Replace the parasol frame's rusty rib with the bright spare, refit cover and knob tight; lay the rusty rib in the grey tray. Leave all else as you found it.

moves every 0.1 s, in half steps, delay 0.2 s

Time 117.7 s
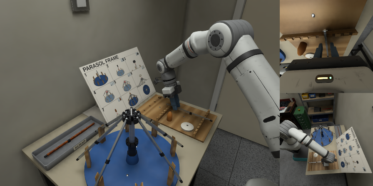C530 R548631435530593478559500581026e562528376

hold
R500500500500500500474
hold
hold
hold
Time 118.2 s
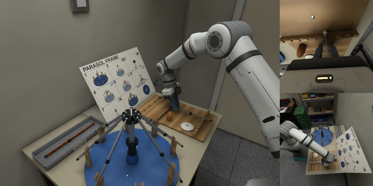C530 R547632435530593478559500581025e562528376

hold
hold
hold
hold
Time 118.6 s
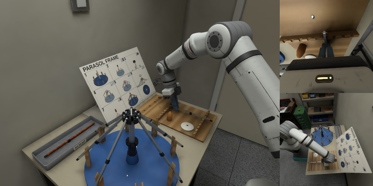C530 R547632435530593478559500581005e562528376

R500494500
R500488500
R500480500
R500474497
R494460483500502500500
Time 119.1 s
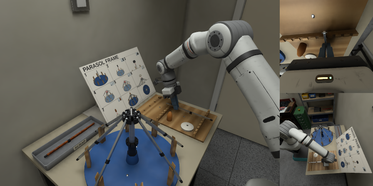C530 R547629435530593478559500581005e562527376

R486446466503504500500
R474436444507508504500
R467434428510512507500
R462434418511514508500
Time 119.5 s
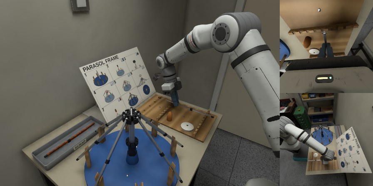C530 R545620429528594480561499579005e563519368

R461436417513514507500
R460438418514516508500
R457440418516516510500
R457440418514516511500
